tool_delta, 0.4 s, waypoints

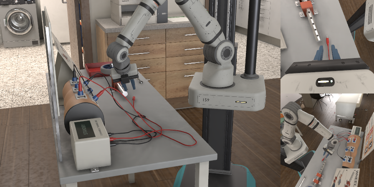R -62 549 1653, 18 84 51, 98 -19 -2, 27. Base. Camera 624, -1 33 94, 100 3 0

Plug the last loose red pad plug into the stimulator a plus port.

R494499517499507497500 B500500500
